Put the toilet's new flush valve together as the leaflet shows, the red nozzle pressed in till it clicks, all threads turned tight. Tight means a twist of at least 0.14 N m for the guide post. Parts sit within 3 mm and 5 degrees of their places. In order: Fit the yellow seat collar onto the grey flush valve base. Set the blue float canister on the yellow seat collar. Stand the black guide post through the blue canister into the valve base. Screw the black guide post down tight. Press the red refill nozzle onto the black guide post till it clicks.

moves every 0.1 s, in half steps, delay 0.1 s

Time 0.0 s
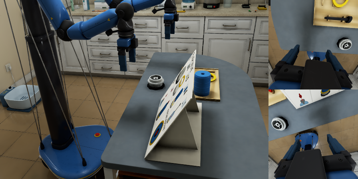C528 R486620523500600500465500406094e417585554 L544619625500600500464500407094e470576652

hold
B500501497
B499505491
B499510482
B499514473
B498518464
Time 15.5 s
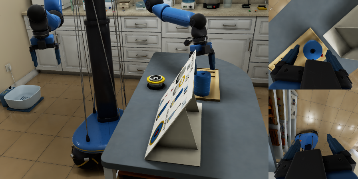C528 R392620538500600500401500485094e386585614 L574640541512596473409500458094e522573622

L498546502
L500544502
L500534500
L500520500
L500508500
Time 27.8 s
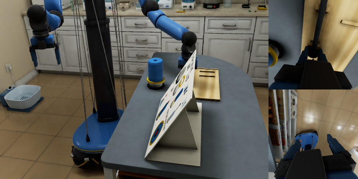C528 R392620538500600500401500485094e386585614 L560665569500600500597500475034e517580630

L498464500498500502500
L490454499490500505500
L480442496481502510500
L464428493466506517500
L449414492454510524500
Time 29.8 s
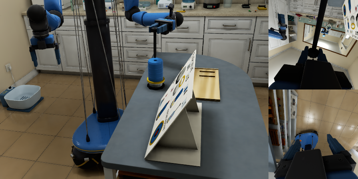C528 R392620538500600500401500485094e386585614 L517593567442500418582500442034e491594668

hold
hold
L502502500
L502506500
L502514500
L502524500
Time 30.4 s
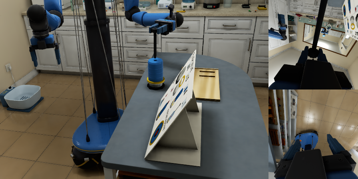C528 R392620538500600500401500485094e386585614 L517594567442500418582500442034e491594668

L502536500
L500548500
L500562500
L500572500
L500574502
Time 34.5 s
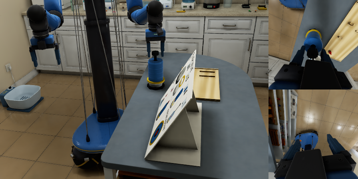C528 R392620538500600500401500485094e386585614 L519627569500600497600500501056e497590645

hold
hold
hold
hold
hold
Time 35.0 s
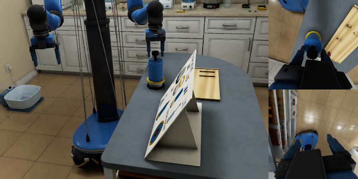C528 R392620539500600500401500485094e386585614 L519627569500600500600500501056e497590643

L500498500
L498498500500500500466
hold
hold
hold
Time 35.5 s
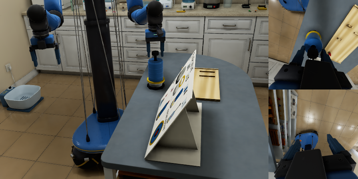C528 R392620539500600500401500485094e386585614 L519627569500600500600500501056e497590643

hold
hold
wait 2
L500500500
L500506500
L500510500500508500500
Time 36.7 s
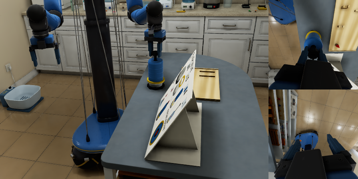C528 R392620539500600500401500485094e386585614 L519627569500600500585500447035e497590643

L502512500502616500500
L502512500502618500500
L502512500502618500500
L502512500502618500500
L502512500502616500500
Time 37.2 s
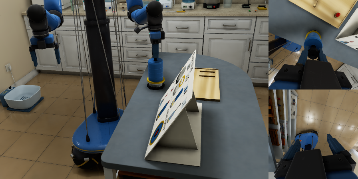C528 R392619539500600500401500485094e386585614 L519627569500600499491499400035e497590643

L502512500502616500500
L502512500502618500500
L502512500502618500500
L502512500502618500500
L502512500500618500500
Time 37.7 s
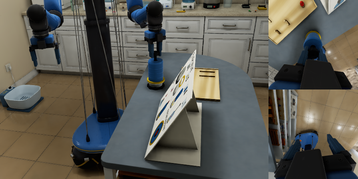C528 R392619539500600500401500485094e386585614 L519627569500600500407500463035e497590643

L502512500500618500500
L502512498500616498500
L502510498500616498500
L502510498500618500500
L502510498500618500500
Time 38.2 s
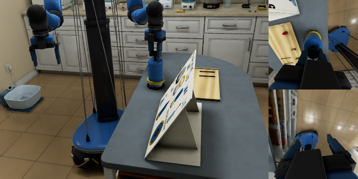C528 R392619539500600500401500485094e386585614 L519627569500600500425500566035e497590643

L500510500500618500500
L500510500500618500500
L502510500500616500500
L502510500500616500500
L500510500500618500500
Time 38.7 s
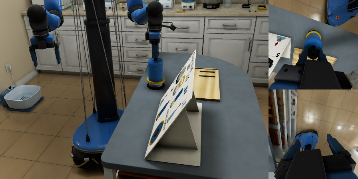C528 R392619539500600500401500485094e386585614 L519628569500600500524500597035e497590643

L500510500500610500500
L502510500500568500500
L502510500500526500500
hold
hold
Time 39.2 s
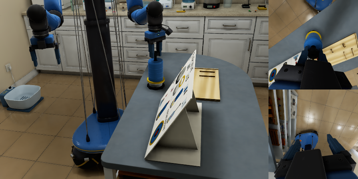C528 R392619539500600500401500485094e386585614 L519628569500600500584500555035e497590643

hold
L502504500500500500510
L500500500500500500511
L500498500
hold
hold
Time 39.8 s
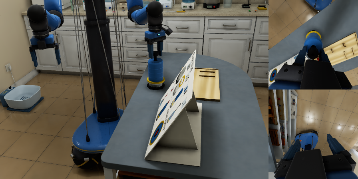C528 R392620538500600500401500485094e386585614 L519628569500600500584500554046e497590643

L500498500500492500500
L500500500500450500500
L500500500500408500500
L500500500500388500500
L500500500500384500500
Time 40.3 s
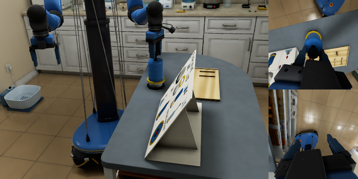C528 R392619538500600500401500485094e386585614 L519627569500600500550500587046e497590643

L500500502500384500500
L500500502500384498500
L500500500500384498500
L500500500500384500500
L500498500500384500500
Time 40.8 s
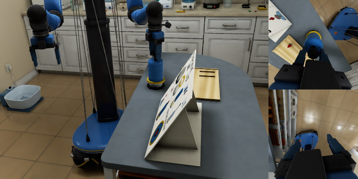C528 R392620539500600500401500485094e386585614 L519628569500600500445500584046e497590643

L500498500500384500500
L500500500500384500500
L500500500500384500500
L500500500500386500500
L500500502500386500500
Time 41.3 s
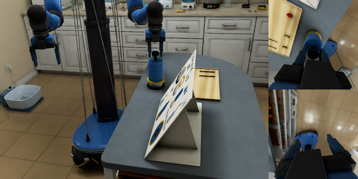C528 R392620538500600500401500485094e386585614 L519627569500600500401500489046e497590643

L500500502500384500500
L500500500500384500500
L500500500500384500500
L500498500500384500500
L500498500500384500500
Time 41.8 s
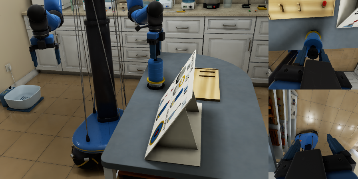C528 R392620538500600500401500485094e386585614 L519628569500600500464500407046e497590643

L500500500500384498500
L500500500500384498500
L500500500500384500500
L500500502498384500500
L500500502500384500500
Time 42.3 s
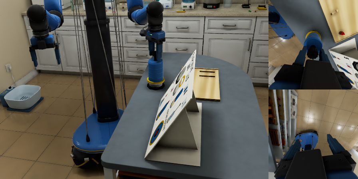C528 R392620538500600500401500485094e386585614 L519628569500600500567500426046e497590643

L500498500500384500500
L500498500500392498476
L500500500500434498500
L500500500500476500500
hold
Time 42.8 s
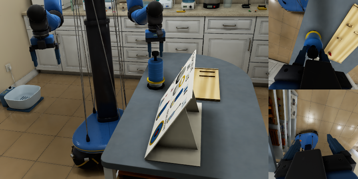C528 R392620538500600500401500485094e386585614 L519628569500600500600500501045e497590643

hold
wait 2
L500506500
L500510500500510500500
L500510502500550500500
L502510500500592502500
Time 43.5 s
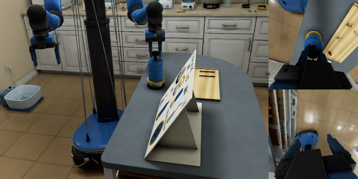C528 R392619539500600500401500485094e386585614 L519628569501600500600499494034e497590643

L502512500502612502500
L502512500502616500500
L502512502500618500500
L502510500500618502500
L502510500502618500500
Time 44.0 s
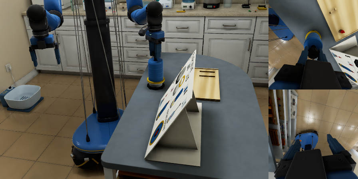C528 R392620539500600500401500485094e386585614 L519628569500600499545499410034e497590643

L502510500502618500500
L502510500502618500500
L502510500502616500500
L502510500502616500500
L502510500502618500500
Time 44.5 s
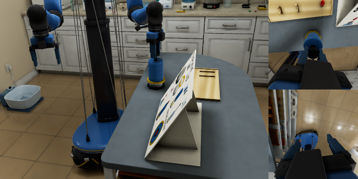C528 R392619539500600500401500485094e386585614 L519628569500600499441499419034e497590643

L502510500502618500500
L500510500502618500500
L500510500502618498500
L500510500500618498500
L500510498500618500500
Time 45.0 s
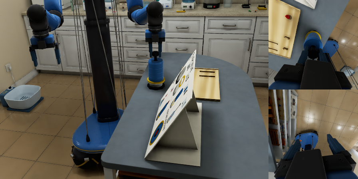C528 R392619539500600500401500485094e386585614 L519628569500600500401500517034e497590643

L500510500500618500500
L500510500500618498500
L500510500500616500500
L500510500500618500500
L498510500500618500500
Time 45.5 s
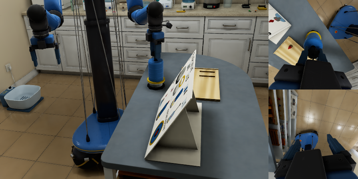C528 R392619539500600500401500485094e386585614 L519628569500600500470500595034e497590643

L498510500500618500500
L498510500500618500500
L498510500500616500500
L498510500500610500500
L500510502500570500500
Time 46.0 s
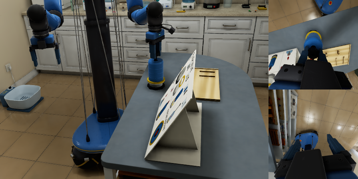C528 R392619539500600500401500485094e386585614 L519628569500600500571500571034e497590643

hold
hold
hold
L498504502502502502510
L498498502502502502511
L500498500500500500500
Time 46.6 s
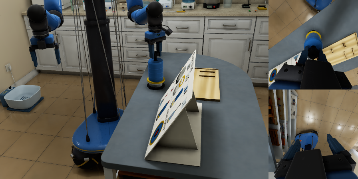C528 R392620539500600500401500485094e386585614 L519628569500600500584500555034e497590643

hold
hold
L500498502500492500500
L500500502500452500500
L500500500500408500500
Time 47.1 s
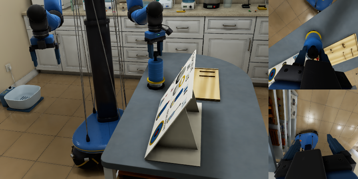C528 R392619539500600500401500485094e386585614 L519628569500600500579500561045e497590643

L500500500500388500500
L500500500500384500500
L500500500500384500500
L500500500500384500500
L500498500500384500500
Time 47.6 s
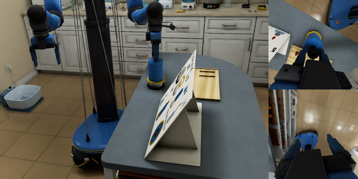C528 R392620538500600500401500485094e386585614 L519628569500600500486500599045e497590643

L500498500500384500500
L500500500500384500500
L500500500500384500500
L500500502500384500500
L500500502500384500500
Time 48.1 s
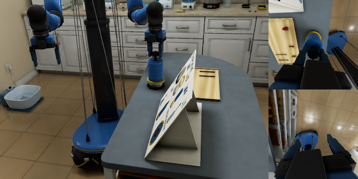C528 R392620538500600500401500485094e386585614 L519628569500600500406500533045e497590643

L500500500500384500500
L500500500500384500500
L500498500500384500500
L500500500500384500500
L500500500500384500500
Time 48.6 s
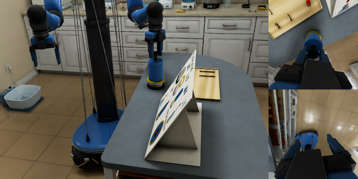C528 R392620538500600500401500485094e386585614 L519628569500600500428500430045e497590643

L500500500500386500500
L500498500500386500500
L500498502500384500500
L500500502500384500500
L500500500500384500500
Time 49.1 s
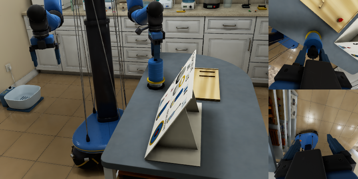C528 R392620538500600500401500485094e386585614 L519628569500600500529500404045e497590643

L500500500500384500500
L500500500500384500500
L500500500500384498500
L500498500500392498476
L500498500500432500500
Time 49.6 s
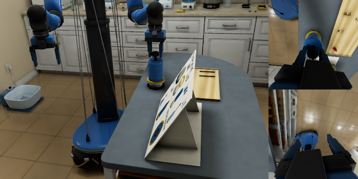C528 R392620538500600500401500485094e386585614 L519628569500600500598500482045e497590643

hold
hold
hold
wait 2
L500506500
L500510500500508500500
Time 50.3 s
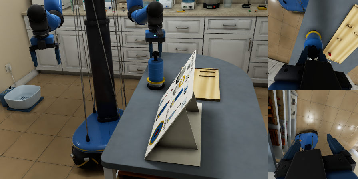C528 R392620538500600500401500485094e386585614 L519628569500600500600500501034e497590643

L500512502500548500500
L500512500500592500500
L500512500500612502500
L502512500500616502500
L502512500500618500500
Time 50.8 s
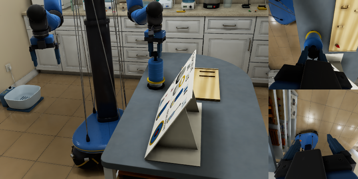C528 R392619539500600500401500485094e386585614 L519628569500600500585500447034e497590643

L502512500500618500500
L502512500500618500500
L502512500502618500500
L502512500502618500500
L502512500502616500500
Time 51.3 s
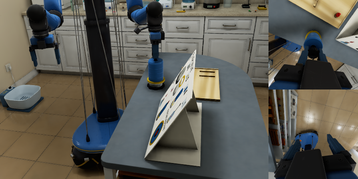C528 R392619539500600500401500485094e386585614 L519628569500600500491500400034e497590643

L502512500502618500500
L502512500502618500500
L502512500502618500500
L502512498502618500500
L502512498502616500500
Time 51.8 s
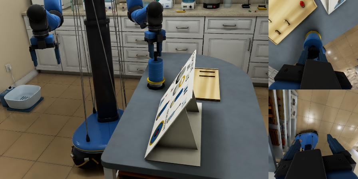C528 R392619539500600500401500485094e386585614 L519628569500600500407500463034e497590643

L500512500500616500500
L500512500500618500500
L500512498500618500500
L500512498500618500500
L500512498500618500500
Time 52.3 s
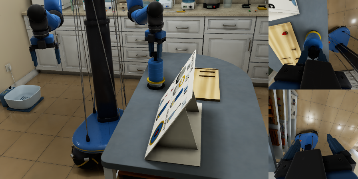C528 R392619539500600500401500485094e386585614 L519628569500600500425500566034e497590643

L500512500500618500500
L500512500500618500500
L500512500500618500500
L500512500500618500500
L498512500500618500500
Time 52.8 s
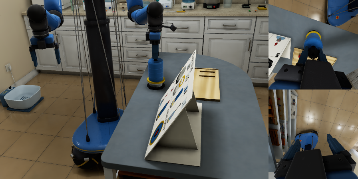C528 R392619539500600500401500485094e386585614 L519628569500600500525500597034e497590643

L500510500500610500500
L500510500500568500500
L500510500500524500500
hold
hold
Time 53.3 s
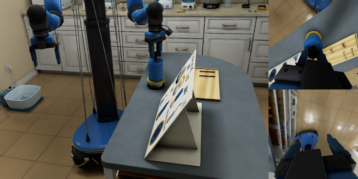C528 R392619539500600500401500485094e386585614 L519628569500600500583500555034e497590643

L500504500500502500510
L500500500500502500512
hold
hold
hold
L500498502500492500500
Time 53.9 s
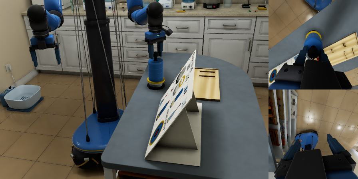C528 R392620538500600500401500485094e386585614 L519628569500600500584500554046e497590643

L500498502500450500500
L500500500500406500500
L500500500500388500500
L500500500500384500500
L500500500500384498500
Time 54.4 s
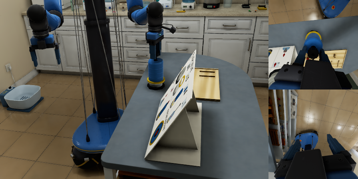C528 R392620538500600500401500485094e386585614 L519628569500600500540500592046e497590643

L500500500500384498500
L500498500500384500500
L500498500500384500500
L500500500500384500500
L500500500500384500500
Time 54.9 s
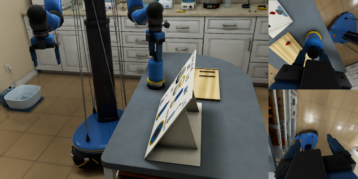C528 R392620539500600500401500485094e386585614 L519628569500600500436500577046e497590643

L500500502500384500500
L500500502500384500500
L500500500500384500500
L500498500500392500476
L500498500500432500500
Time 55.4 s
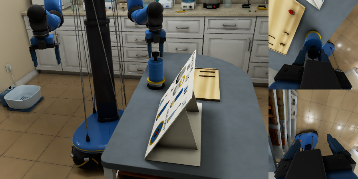C528 R392620539500600500401500485094e386585614 L519628569500600500402500478046e497590643

L500500500500476500500
hold
L500500500500500500500
hold
L500502500
L500514500
L500526500500508500500
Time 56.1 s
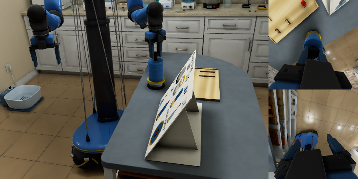C528 R392620539500600500401500485094e386585614 L519628569500600500414500450034e497590643

L500528502500542500500
L500528502502578500500
L500528500504594500500
L500528502504598500500
L500528502502598502500
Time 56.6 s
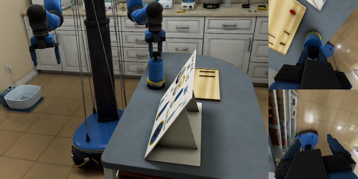C528 R392619539500600500401500485094e386585614 L519628569501600499400501495034e497590643

L500528502502598502500
L500528502502598500500
L502528502502598500500
L502528500504598500500
L500526500504596500500
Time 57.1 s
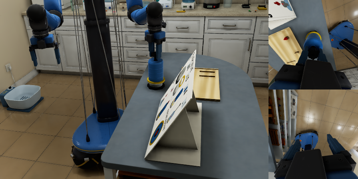C528 R391619539500600500401500485094e386585614 L519628569500600499435501576034e497590643

L500526500502588500500
L502526500502572500500
L502524502502542500500
L500522504502516500500
hold
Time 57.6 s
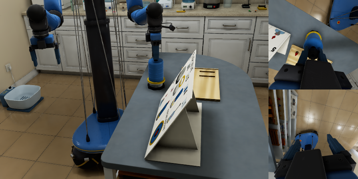C528 R392619539500600500401500485094e386585614 L519629569501600499497501600035e497590643

hold
hold
L500510504
L500502504502504502515
L500500504
hold
